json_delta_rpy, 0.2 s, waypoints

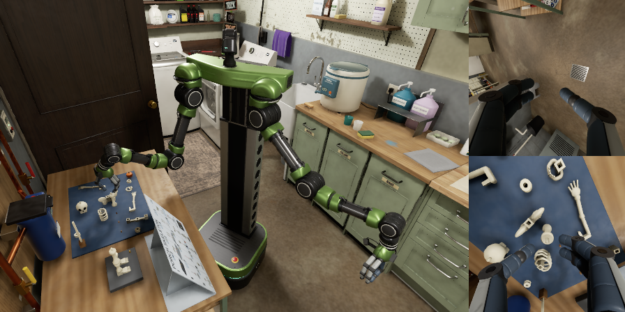R 535 -422 128, 0 1 -100, -49 87 1, 37, tips 0 -27 145, 12 27 147, -12 27 146. L 329 834 107, 60 -17 -78, -65 46 -60, 40, tips 0 29 146, 12 -28 147, -12 -28 147. Base. Camera 1127 684 1069, -72 -42 -55, -52 85 2

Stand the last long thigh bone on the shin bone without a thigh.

{"right": {"position": {"x": 0.7, "y": -0.5, "z": -9.4}, "rotation": {"roll": -0.5, "pitch": -0.2, "yaw": 0.0}, "thumb": {"thumb_x": 0.0, "thumb_y": -0.5, "thumb_z": -0.5}, "index": {"index_x": 0.0, "index_y": 0.3, "index_z": -0.4}, "middle": {"middle_x": 0.0, "middle_y": 0.1, "middle_z": 0.0}}, "left": {"position": {"x": 0.1, "y": 0.0, "z": 0.0}, "thumb": {"thumb_x": 0.0, "thumb_y": -0.7, "thumb_z": 0.3}, "index": {"index_x": 0.0, "index_y": -0.4, "index_z": -0.1}, "middle": {"middle_x": 0.0, "middle_y": 0.2, "middle_z": 0.3}}}
